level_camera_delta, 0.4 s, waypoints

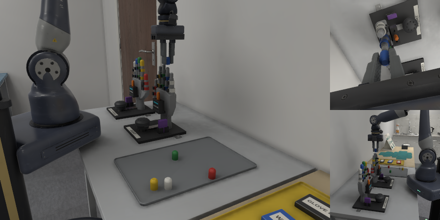R 9 88 876, -1 100 0, -89 0 -46, 18. Base. Camera 362, 0 30 95, 100 0 0

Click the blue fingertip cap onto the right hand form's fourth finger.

R500505499500500500491 B500500500
